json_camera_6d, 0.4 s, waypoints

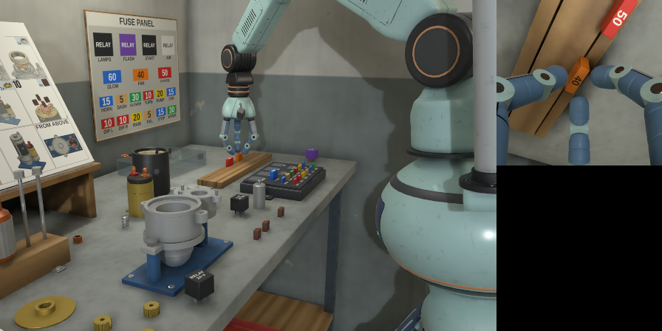R -28 -47 1262, -1 97 26, -91 -12 40, 24, tips 0 -20 146, 17 10 146, -17 10 147. Base. Camera 329, 0 -97 -26
{"arm": {"position": [-0.028, -0.047, 1.262], "rotation": [-0.416, 0.234, -0.879, -0.909, -0.117, 0.399], "gripper": 0.024, "thumb": [0.000, -0.020, 0.146], "index": [0.017, 0.010, 0.146], "middle": [-0.017, 0.010, 0.147]}, "base": [0.000, 0.000, 0.000]}

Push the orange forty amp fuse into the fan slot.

{"arm": {"position": [-0.028, -0.033, 1.266], "rotation": [-0.416, 0.237, -0.878, -0.909, -0.121, 0.398], "gripper": 0.024, "thumb": [0.000, -0.019, 0.146], "index": [0.016, 0.010, 0.146], "middle": [-0.017, 0.010, 0.147]}, "base": [0.000, 0.000, 0.000]}
